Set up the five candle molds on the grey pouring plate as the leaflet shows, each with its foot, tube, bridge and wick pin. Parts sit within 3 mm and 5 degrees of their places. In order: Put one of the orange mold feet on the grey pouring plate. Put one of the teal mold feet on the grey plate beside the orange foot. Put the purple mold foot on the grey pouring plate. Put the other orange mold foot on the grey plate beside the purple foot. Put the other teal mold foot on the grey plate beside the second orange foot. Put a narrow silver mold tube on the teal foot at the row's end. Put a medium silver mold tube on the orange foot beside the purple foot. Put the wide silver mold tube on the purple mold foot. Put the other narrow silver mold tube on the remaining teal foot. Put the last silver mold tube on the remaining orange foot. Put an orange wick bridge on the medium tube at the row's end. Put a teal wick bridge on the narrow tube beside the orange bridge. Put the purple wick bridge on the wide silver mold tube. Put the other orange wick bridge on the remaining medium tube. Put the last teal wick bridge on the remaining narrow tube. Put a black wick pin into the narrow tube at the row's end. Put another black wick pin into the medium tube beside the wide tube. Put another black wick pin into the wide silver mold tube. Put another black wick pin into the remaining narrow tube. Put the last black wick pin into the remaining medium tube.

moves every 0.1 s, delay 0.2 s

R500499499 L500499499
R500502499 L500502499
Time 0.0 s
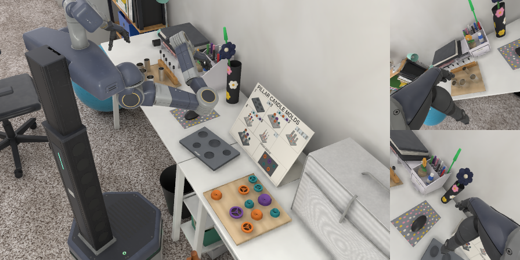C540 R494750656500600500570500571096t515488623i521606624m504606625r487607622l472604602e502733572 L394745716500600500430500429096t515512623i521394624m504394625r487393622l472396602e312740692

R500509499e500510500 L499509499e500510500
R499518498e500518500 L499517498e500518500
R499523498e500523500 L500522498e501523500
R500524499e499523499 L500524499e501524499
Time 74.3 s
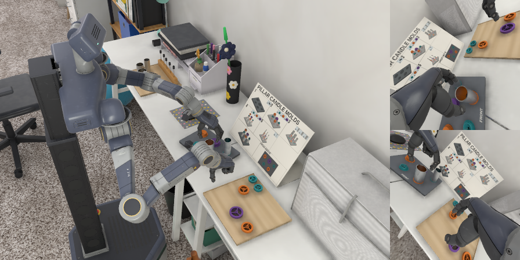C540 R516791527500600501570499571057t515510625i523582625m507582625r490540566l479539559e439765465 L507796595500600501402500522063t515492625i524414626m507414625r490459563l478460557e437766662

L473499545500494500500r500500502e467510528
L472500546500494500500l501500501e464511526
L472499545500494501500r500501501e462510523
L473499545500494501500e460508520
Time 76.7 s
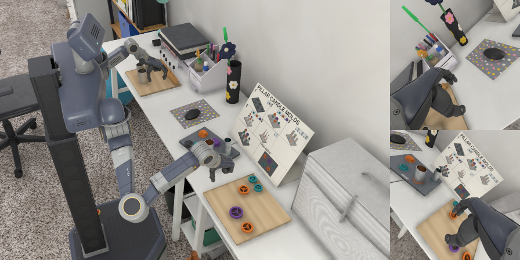C540 R516791527500600501570499571057t515510625i523582625m507582625r490540566l479539559e439765465 L437793714500600500406500466063t515492625i523414626m507414625r490460566l478461560e348773676

L474499544500493500500e496491504
L473499544501493500500e497491505
L473499544501494500500e499490507
L474499544500494500500e501489509
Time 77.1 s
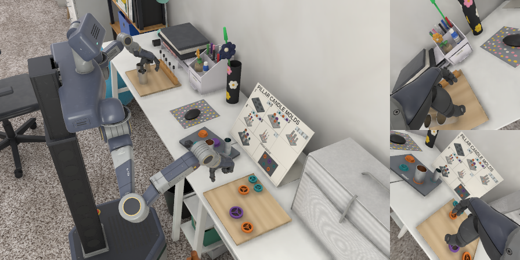C540 R516791527500600501570499571057t515510625i523582625m507582625r490540566l479539559e440765465 L426793734500600500410500457063t515492625i523414626m507414625r490460566l478461560e346769678

L475501541500494500500e503489509
L478504536501494500500e504492507
L486510523501496500500e503498503
L494513509501497500500
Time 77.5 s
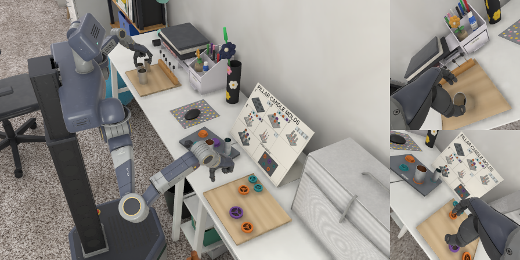C540 R516791527500600500570500571057t515510625i523582625m507582625r490540566l479539559e439765465 L415793752500600500414500449063t515492625i523414626m507414625r490460566l478461560e348764682

L498509501
hold
L499499499500500500500
hold
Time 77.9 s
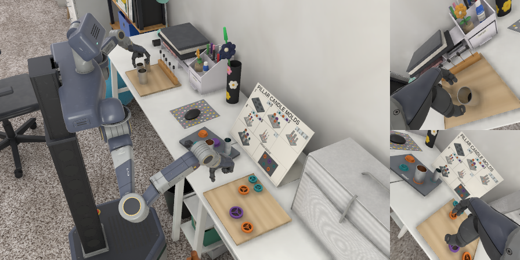C540 R516791527500600501570499571057t515510625i523582625m507582625r490540566l479539559e440765465 L413797755500600501415501447063t515492625i523414626m507414625r490460566l478461560e348765681

L500500500
L500506500
L501513499
L501517499
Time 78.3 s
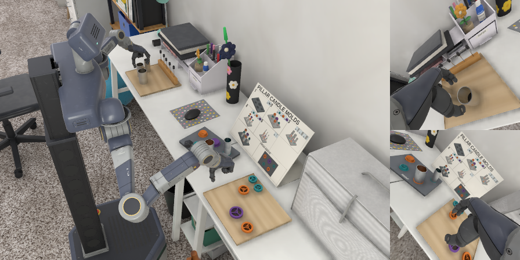C540 R516791527500600500570499571057t515510625i523582625m507582625r490540566l479539559e440765465 L414799755500600500415500447063t515492625i523414626m507414625r490460566l478461560e348766681

L500517499
L500516499
L499515499
L499513499
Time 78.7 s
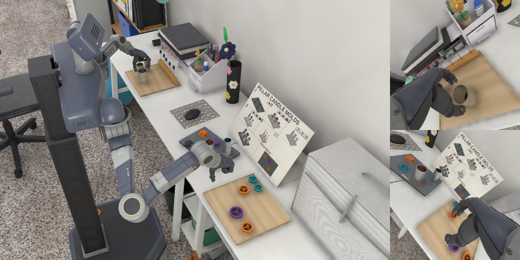C540 R516791527500600500570500571057t515510625i523582625m507582625r490540566l479539559e440765465 L414806755500600500415500447063t515492625i523414626m507414625r490460566l478461560e350769680

L499510500
L500506499
hold
L499499500500500500500
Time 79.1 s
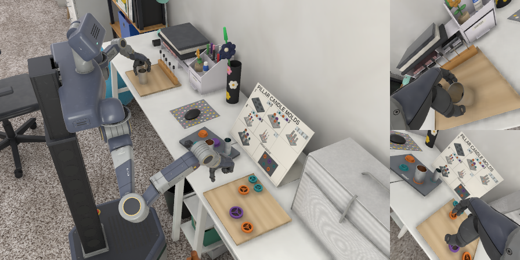C540 R516791527500600500570500571057t515510625i523582625m507582625r490540566l479539559e440765465 L414811755500600500415500447063t515492625i523414626m507414625r490460566l478461560e350771678

hold
hold
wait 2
L500499498
hold
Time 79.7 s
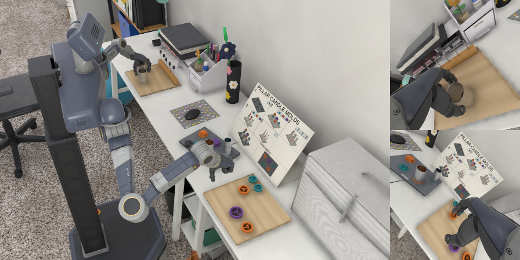C540 R516791527500600500570500571057t515510625i523582625m507582625r490540566l479539559e440765465 L414811755500600500415500447063t515492625i523414626m507414625r490460566l478461560e351771679

L499499498
hold
hold
hold
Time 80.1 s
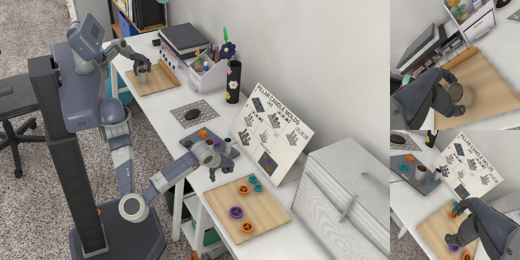C540 R516791527500600501570500571057t515510625i523582625m507582625r490540566l479539559e440765465 L414811755500600500415500447063t515492625i523414626m507414625r490460566l478461560e350772678

Lt500495500i500505500m500505500
L500499500500501500500
Lm500505500
Lt500496500i500505500m500505500
Lt500496500i500505500m500505500
L499500499500501500500t500496500i500505500m500505500
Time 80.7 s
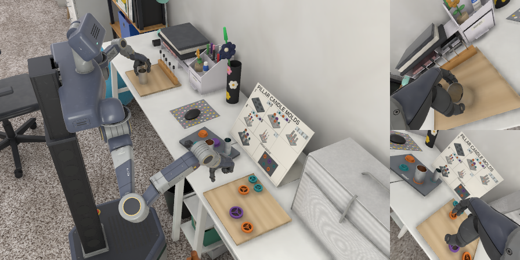C540 R516791527500600500570500571057t515510625i523582625m507582625r490540566l479539559e440765465 L414811755500600500415500447053t515488625i523419626m507419625r490460566l478461560e351771679

Lt500500499i500501500m500501500
Lt501493499i500503499m500503499r500500499l501500499
L499499499500501500500t501486498i500506499m499506498r500500497l501500497
L499498499t501481498i500508499m499508498
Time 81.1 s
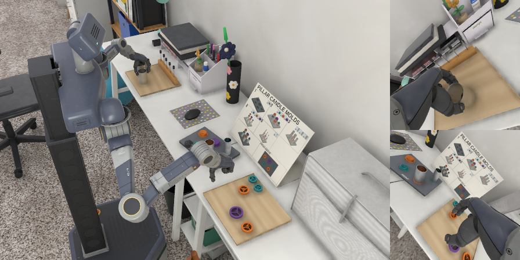C540 R516791527500600501570499571057t515510625i523582625m507582625r490540566l479539559e440765465 L414811755500600500414500448050t515487624i523423626m507422626r490460566l478461560e351771679

L499489500500501500500r500500497l501499497
L501481497500502500500t501482497i499509499m500509498r500500497l501499497e496490505
L511482483500504500500e495495501
L522487468500505500500r500500497l500500498e496504495
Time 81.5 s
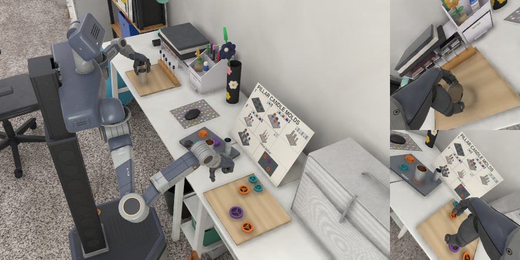C540 R516791527500600500570500571057t515510625i523582625m507582625r490540566l479539559e440765465 L414808755500600500414500450047t515485624i524423625m506422625r490460562l479461556e350769680

L528492459500506500500e499509493
L530494457500507500500r500499497l500500498e501509493
L530496457499507500500e503508494
L529496457500506500500e504508496
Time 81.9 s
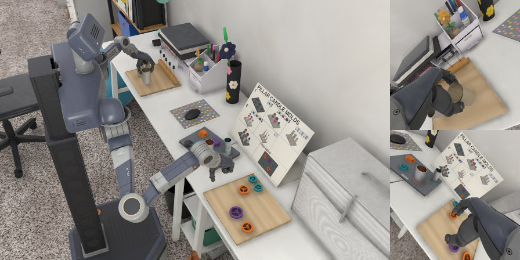C540 R516791527500600500570500571057t515510625i523582625m507582625r490540566l479539559e440765465 L423803743500600500410500456047t515485624i524423625m506423625r490460560l479460554e349771678

L530496457500506499500r500499498l500499499e506507498
L530496457499506499500e508506500
L530496457499507500500e511505502
L530496457500507500500r499499499l500499499e513504504
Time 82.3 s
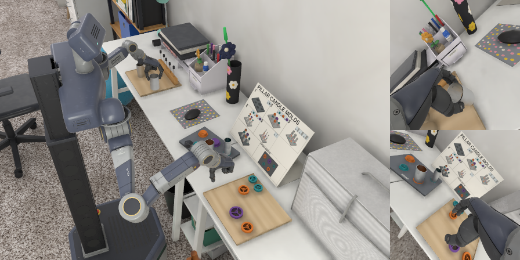C540 R516791527500600501570500571057t515510625i523582625m507582625r490540566l479539559e440765465 L438802722500600500406500466047t515485624i524423625m506423625r490459557l478460552e351775676

L530496457500506500500e514503505
L529496457500506500500e517503506
L529496457499506500500e520502508
L529496457499506499500e523501508
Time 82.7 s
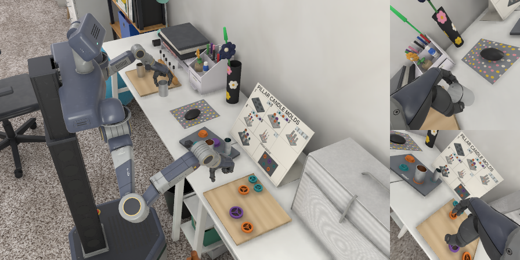C540 R516791527500600500570500571057t515510625i523582625m507582625r490540566l479539559e440765465 L452800702500600500403500475047t515485624i524423625m506423625r490458556l478458551e358777678

L530496457500507499500e526500509
L530496457500507500500e530498510
L529495458500506500500e533497510
L529495458500506499500e535497508
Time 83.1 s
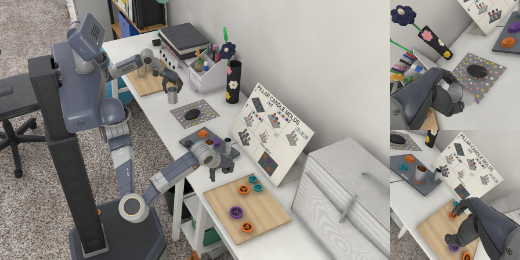C540 R516791527500600501570499571057t515510625i523582625m507582625r490540566l479539559e439765465 L465799683500600500401500485047t515485624i524423625m506423625r489458556l478458551e369777682

L530496457500506499500e538496506
L530496457500506500500e540495504
L529496458500507500500e542494502
L529496458500507499500e542493499
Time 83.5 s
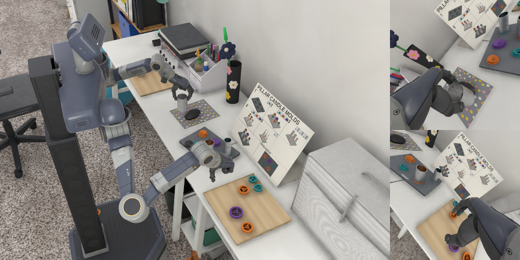C540 R516791527500600501570499571057t515510625i523582625m507582625r490540566l479539559e439765465 L479797664500600500400500495047t515485624i524423625m506423625r489458556l478458551e386775685

L529495457499506499500t500482497r500499500e543492496
L529495457499506499500e544491493
L529496458500506499500e544490489
L529496458500506500500e543489486
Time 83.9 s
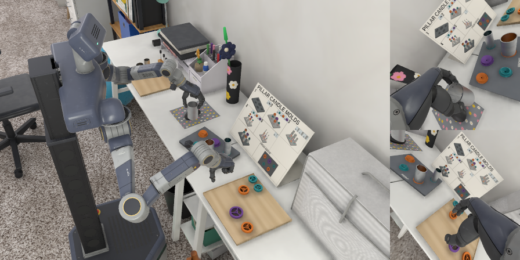C540 R516791527500600501570499571057t515510625i523582625m507582625r490540566l479539559e439765465 L491796647499600499400499504047t515485624i524423625m506423625r489458556l478458551e401772684

L529496458500506500500e542488483
L529496458500506499500e540488480
L527498460500506499500e535489479
L524501465499506499500
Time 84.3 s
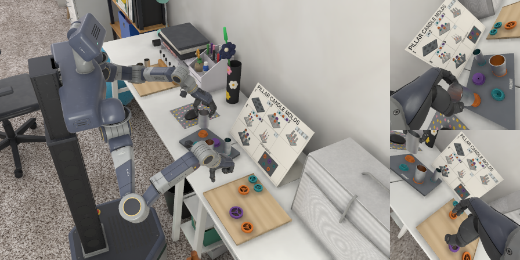C540 R516791527500600501570500571057t515510625i523582625m507582625r490540566l479539559e439765465 L506794626499600500401499514047t515485624i524424625m506422625r490457556l478458551e424766676

L515507478499505499500
L506512491500503499500
L500509499
hold
